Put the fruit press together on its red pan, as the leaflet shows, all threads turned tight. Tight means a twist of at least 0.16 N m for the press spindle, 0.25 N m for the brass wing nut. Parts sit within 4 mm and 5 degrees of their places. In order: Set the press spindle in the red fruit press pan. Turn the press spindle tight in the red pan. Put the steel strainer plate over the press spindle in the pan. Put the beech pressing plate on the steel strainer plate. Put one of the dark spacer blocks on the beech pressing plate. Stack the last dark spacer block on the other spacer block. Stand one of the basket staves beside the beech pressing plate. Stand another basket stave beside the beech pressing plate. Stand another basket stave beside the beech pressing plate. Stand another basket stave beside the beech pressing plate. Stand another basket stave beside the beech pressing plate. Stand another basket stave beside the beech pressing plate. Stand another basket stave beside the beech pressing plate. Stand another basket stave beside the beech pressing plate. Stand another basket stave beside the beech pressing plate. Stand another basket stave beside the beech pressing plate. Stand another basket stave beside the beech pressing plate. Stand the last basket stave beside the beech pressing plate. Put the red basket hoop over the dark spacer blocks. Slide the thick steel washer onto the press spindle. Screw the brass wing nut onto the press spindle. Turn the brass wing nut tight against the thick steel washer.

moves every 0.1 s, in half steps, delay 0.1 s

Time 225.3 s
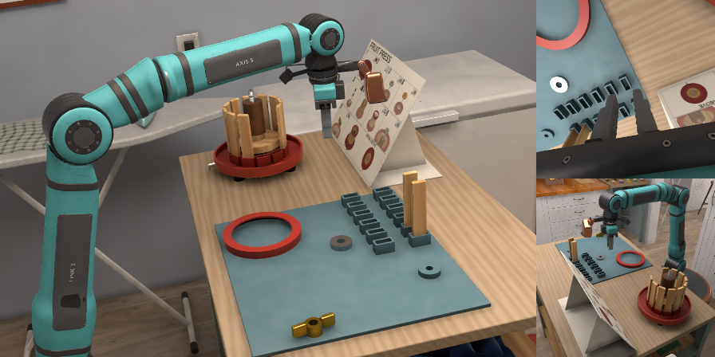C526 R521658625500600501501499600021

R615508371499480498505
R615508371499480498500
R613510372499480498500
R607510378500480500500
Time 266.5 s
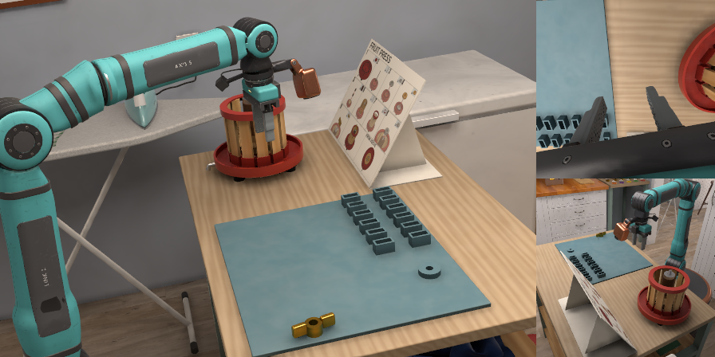C526 R483658632499600501462499592054

R519538335
R521538335
R521540335497502499500
R522540336497502499497
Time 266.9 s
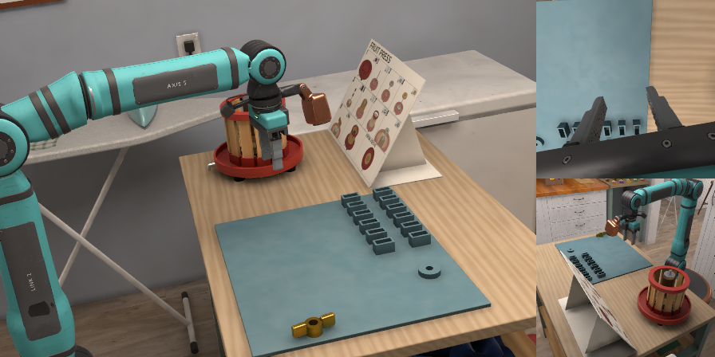C526 R487665606499600501462499592054

R522538336
R522538336
R522538336
R522538336
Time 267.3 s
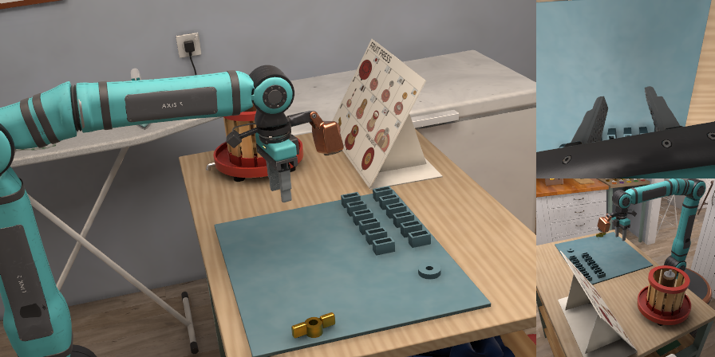C526 R490671580499600501463499593051

R520538337
R520540337
R522540336
R522540336497500499497
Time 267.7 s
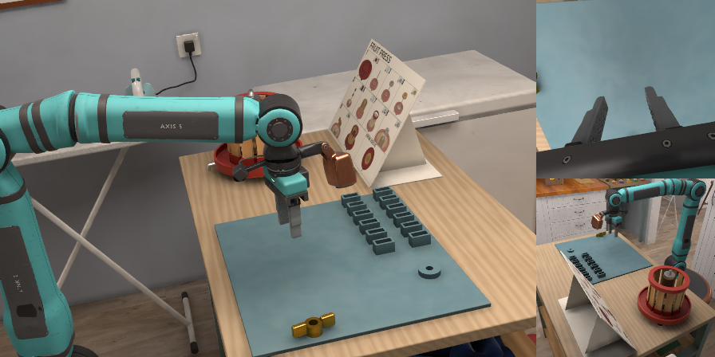C526 R494678554500600501463499593051

R522540336
R521538339
R520538348
R519538361
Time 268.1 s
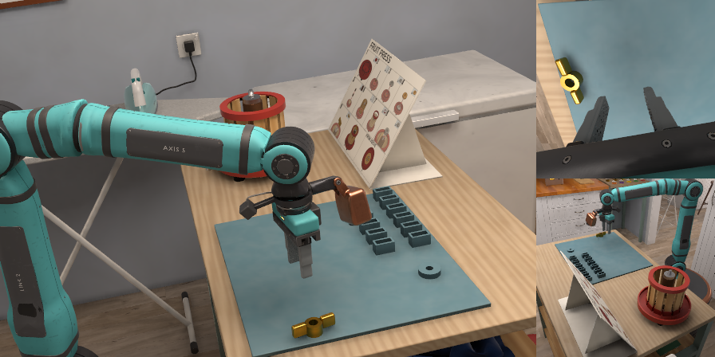C526 R497685528500600501463499593048

R514536396500502500500
R509534429
R504522464
R502510484497500499500
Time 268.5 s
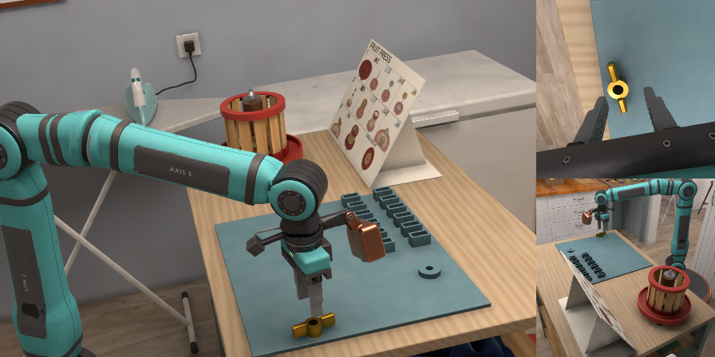C526 R500691509500600501464499593048

R500502496
hold
hold
hold
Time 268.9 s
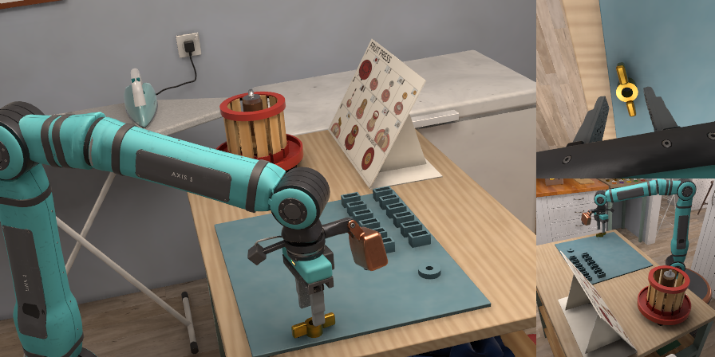C526 R500693507500600500464500593048

hold
R500498504
R498498505
R498498505
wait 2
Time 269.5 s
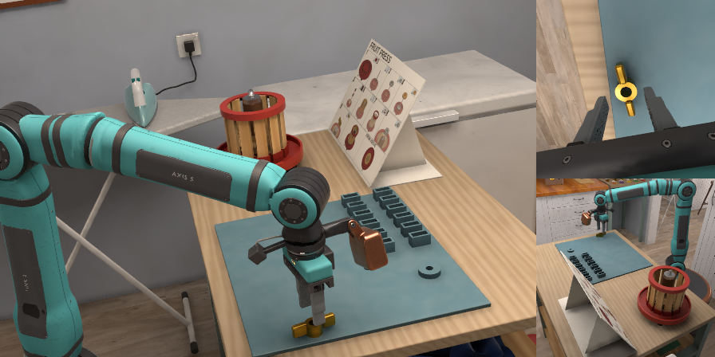C526 R500693507500600500464500593048

hold
R499516503
R499534503500500500497
R501548502
R500548500
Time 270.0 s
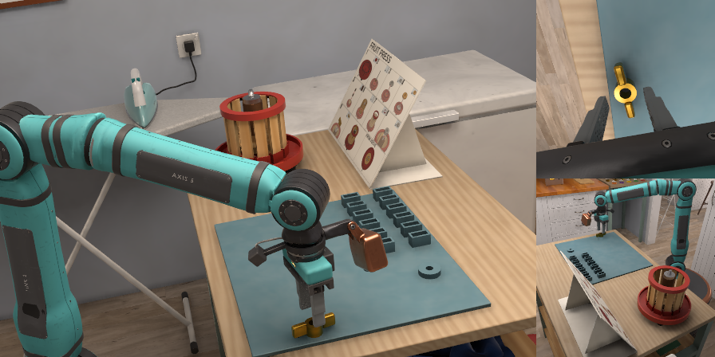C526 R500695508500600500464500593045

R500534500
R496518502500500500460
R498504501500500500460
R498500501500500500490
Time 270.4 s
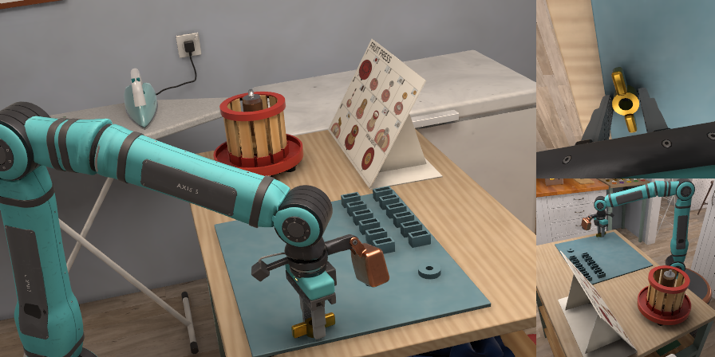C526 R500702508500600500464500593031

R498500501500500500490
R497498503500500500490
R498484510
R495470524
R492454558500498500500
R485446593499494498500
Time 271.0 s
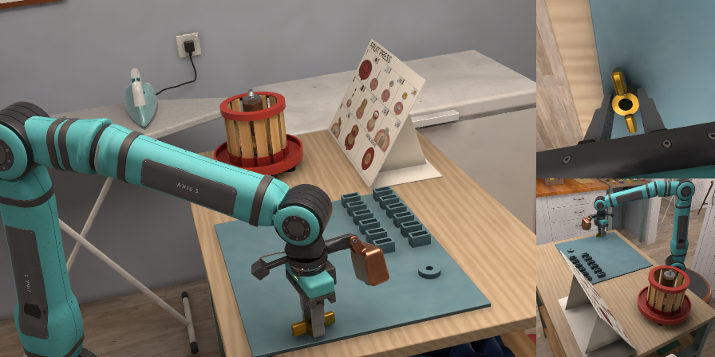C526 R500700509500600500464500593031

R480446628500492500500
R478448646500490500500
R477450655500492500500
R477450660502492499500
